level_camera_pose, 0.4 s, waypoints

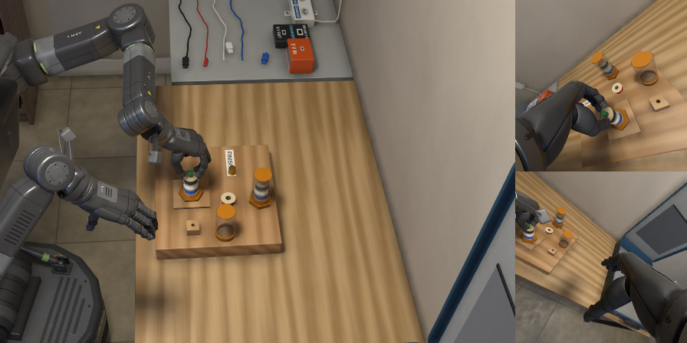R -206 1160 836, 0 100 0, 100 0 8, 96, tips 15 -12 123, 21 106 124, 4 106 125, -13 107 122, -28 104 102. L -91 1330 1122, 1 100 2, -97 1 -23, 20, tips 15 -29 124, 24 -65 126, 6 -64 126, -10 -40 62, -21 -39 56. Camera 1467, 4 76 65, 100 -5 0
R449790459500600500600500508096t500500500i500500500m500500500r500500500l500500500 L477832531501600502403501477020t500500500i500500500m500500500r500500500l500500500

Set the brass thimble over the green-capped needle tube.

R448790459 L485827537501600501400501492032t500506500i500495499m500494500r500500503l501500503
